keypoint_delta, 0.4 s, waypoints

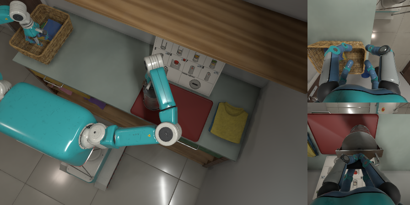R -2 1043 475, 1 100 0, -35 0 94, 0, tips 0 -5 123, 5 0 127, 0 5 127, -4 0 124. L -621 1048 745, -1 100 -1, 36 0 -93, 46, tips 0 30 123, 29 0 123, 0 -29 123, -30 0 123. Base. Camera 1330, 0 94 34, 100 0 0

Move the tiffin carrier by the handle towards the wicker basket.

R453496520501499496497499504t501528476i447500423m500448422r540502457 L499500500502500495499500503t500501500i500500500m500500500r500500500 B500500500
